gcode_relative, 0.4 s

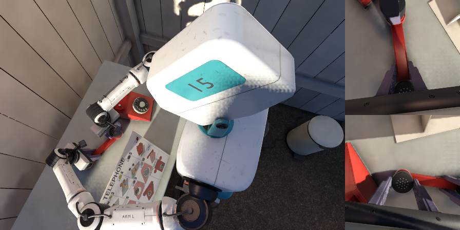R 498 36 60, 0 0 -100, 38 92 0, 57. L 553 168 20, -13 -29 -95, -92 39 0, 31. Base. Camera 114 216 1058, 13 -34 -93, -95 -33 -1

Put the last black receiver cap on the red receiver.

T1 G91 G1 X0.2 Y-0.4 Z-14.2 A0.0 B0.0 C0.0 S46.7
T2 G91 G1 X0.0 Y0.0 Z0.0 A0.0 B0.0 C0.0 S0.4
